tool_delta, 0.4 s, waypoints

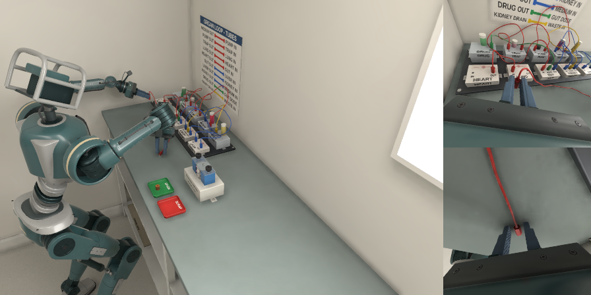R -276 959 1409, -8 93 -35, 98 0 -21, 28. L -399 851 1801, 90 42 11, 13 -1 -99, 13. Base. Camera 973, 1 55 83, 100 -2 0

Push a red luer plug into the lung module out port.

R501500503500500500472 L500500501500500500488 B500500500
